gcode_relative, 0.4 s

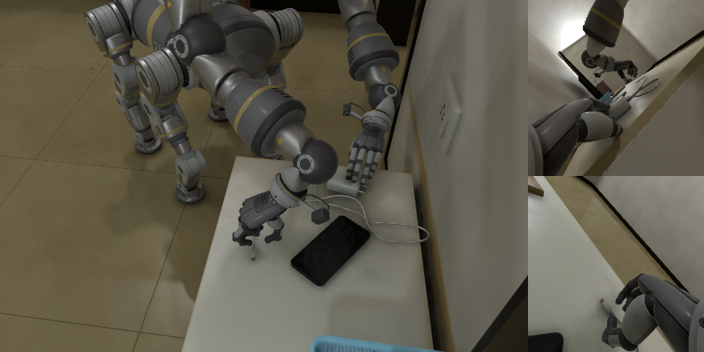R 711 -288 21, 0 0 -100, -45 -89 0, 12, tips 14 22 90, 14 56 92, 6 36 62, -8 34 55, -18 33 50. L 668 4 -7, 27 -47 -84, -43 72 -54, 35, tips 20 -59 83, 17 -105 96, 2 -108 98, -14 -93 101, -24 -87 86. Camera 1138 -594 704, -58 43 -70, 60 80 0

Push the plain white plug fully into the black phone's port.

T1 G91 G1 X-3.4 Y-11.5 Z-2.1 A0.4 B0.1 C-9.6 S11.6
T2 G91 G1 X0.0 Y0.0 Z0.0 A0.0 B0.0 C0.0 S20.0
